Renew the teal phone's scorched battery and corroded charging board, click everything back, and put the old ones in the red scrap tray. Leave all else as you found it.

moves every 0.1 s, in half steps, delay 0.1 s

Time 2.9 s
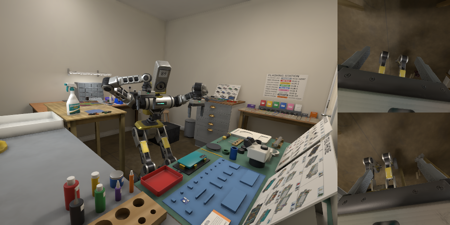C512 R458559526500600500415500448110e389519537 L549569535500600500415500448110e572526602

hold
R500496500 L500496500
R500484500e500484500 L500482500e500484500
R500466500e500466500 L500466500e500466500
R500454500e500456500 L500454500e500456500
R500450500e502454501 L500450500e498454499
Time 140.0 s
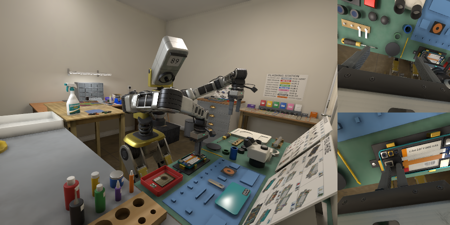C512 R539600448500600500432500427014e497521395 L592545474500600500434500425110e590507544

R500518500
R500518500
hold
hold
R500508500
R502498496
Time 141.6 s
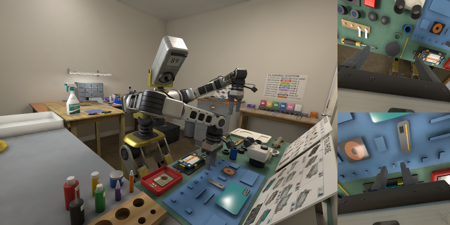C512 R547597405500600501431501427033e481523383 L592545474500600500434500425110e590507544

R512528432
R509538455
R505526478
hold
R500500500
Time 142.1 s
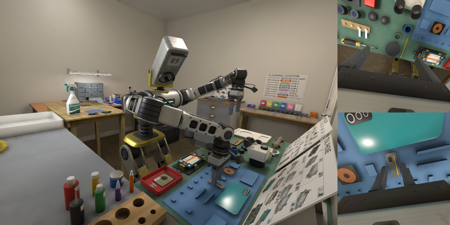C512 R549603394500600500431500427033e480528383 L592545474500600500434500425110e590507544

hold
R500502500
R502510501
R502516501500502500497
R500512500
R500504500500500500497
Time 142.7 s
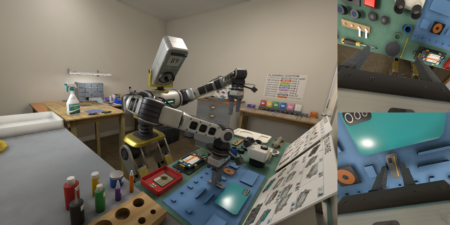C512 R549605394500600500431500428030e481529383 L592545474500600500434500425110e590507544

hold
R500500500500500500497
hold
R500500500500500500497
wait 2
R500496500
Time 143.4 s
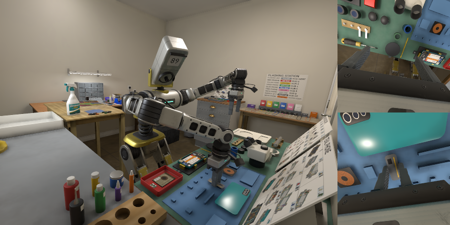C512 R549605394500600500431500428024e481529383 L592545474500600500434500425110e590507544

R500494500
R500490500
R500488500
hold
R500498500
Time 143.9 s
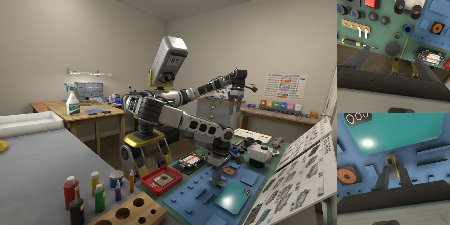C512 R549603394500600500431500428024e481528383 L592545474500600500434500425110e590507544

hold
hold
R486482515
R468468531
R453466548
R440476559e464470491
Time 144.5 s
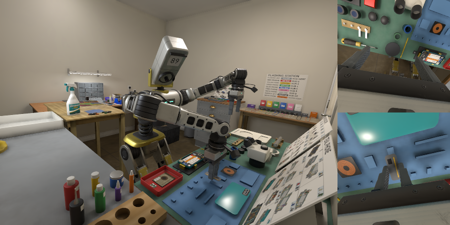C512 R543598400500600500431500428024e476525381 L592545474500600500434500425110e590507544

R432486566
R431496568
R431502568
R434504567
R445510555
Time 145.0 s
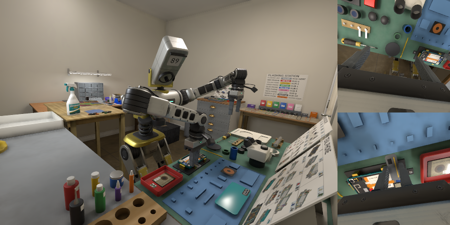C512 R525596419500600500431500428024e468521379 L592545474500600500434500425110e590507544

R462516539
R480512521
Re502496501
hold
hold
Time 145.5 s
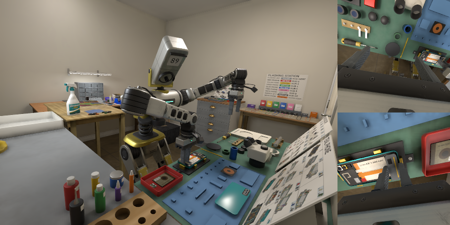C512 R520598424500600500431500428024e468521379 L592545474500600500434500425110e590507544

R501506498
R501510498
R500508500
hold
hold
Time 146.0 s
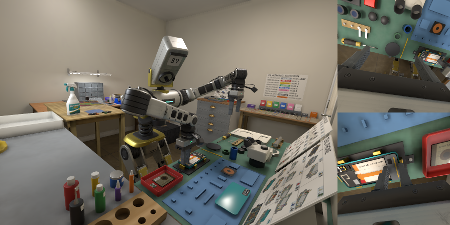C512 R520600424500600500431500428024e468521379 L592545474500600500434500425110e590507544

R500500500500500500506
hold
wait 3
R500498500
R501494498500498500500
hold
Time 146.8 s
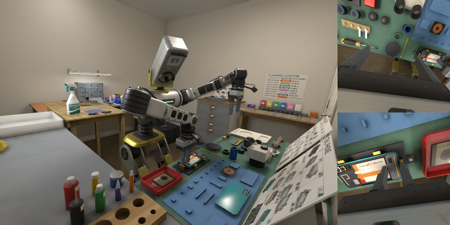C512 R520600424500600500431500428030e468521379 L592545474500600500434500425110e590507544

hold
hold
R500500500500500500470
hold
hold
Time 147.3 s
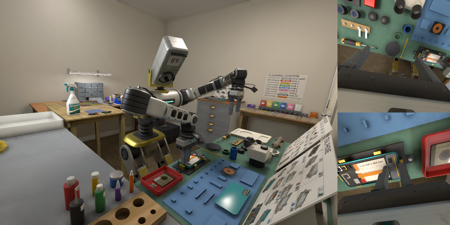C512 R520599424500600500431500427000e468521379 L592545474500600500434500425110e590507544

hold
R500504500
R500510500
R500514500
R500516500
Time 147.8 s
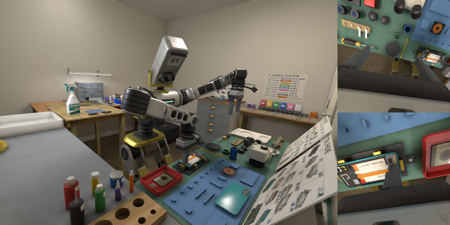C512 R520600424500600500431500427000e468521379 L592545474500600500434500425110e590507544

R500518500
R500518500
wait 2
R500508500
R503498499
R523488498
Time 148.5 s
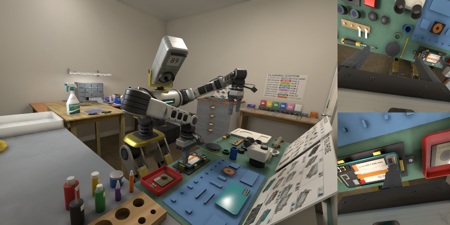C512 R520600424500600500431500427000e468522379 L592545474500600500434500425110e590507544

R550478494500500500540
R576482492500500500540
R590490490500500500540e561498525
R597496491500500500533e568502530
R599498490e568506535
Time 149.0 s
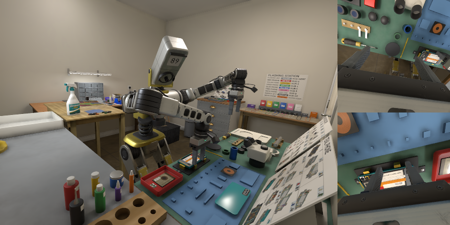C512 R540596421499600500431500427073e482521385 L592545474500600500434500425110e590507544

R598500489
R598502489
R595506490
R586516490
R567528492
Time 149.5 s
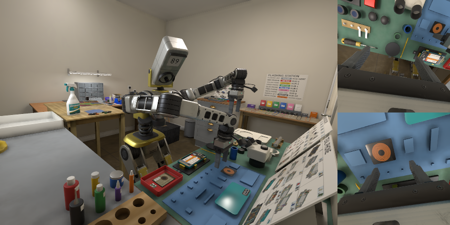C512 R566598419499600500431500427073e500527396 L592545474500600500434500425110e590507544

R544536493
R521526498
R507510499
hold
hold
R499510497
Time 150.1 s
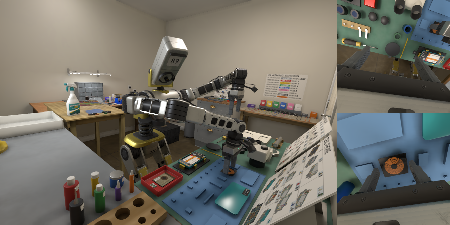C512 R572603418500600500431500427073e504531400 L592545474500600500434500425110e590507544

R499516497
R498512499500500500497
R500504500
hold
R500500500500500500497
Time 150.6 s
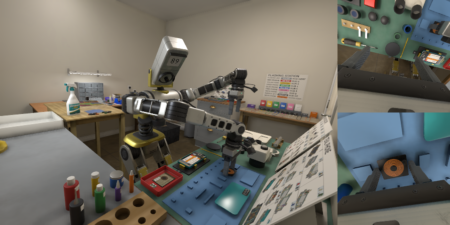C512 R572605418500600500431500427070e504532400 L592545474500600500434500425110e590507544

hold
R500500500500500500497
hold
hold
hold
R500496500
